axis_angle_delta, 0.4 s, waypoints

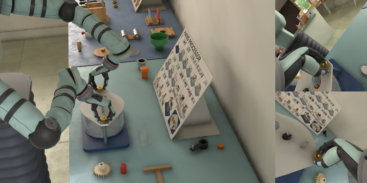R 413 -104 138, 0 1 -100, 98 -17 -1, 20, tips 13 23 105, 20 56 105, 5 55 105. L 412 107 137, 0 -1 -100, 99 -17 0, 20, tips 13 -21 105, 20 -53 106, 5 -53 105. Base. Camera 401 -1394 1082, 9 83 -55, 99 -13 -4

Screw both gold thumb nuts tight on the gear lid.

right position: 0.1 0.1 0.0; rotation: -0.12 -0.03 -0.99 9.5; gripper: 0.5; thumb: 0.1 1.2 -0.3; index: -0.1 -0.5 -0.1; middle: 0.1 -0.4 -0.1
left position: 0.1 0.0 0.0; rotation: 0.06 -0.01 -1.00 9.4; gripper: 0.5; thumb: 0.1 -1.4 -0.3; index: -0.1 0.7 -0.2; middle: 0.1 0.3 -0.1
base: 0.0 0.0 0.0
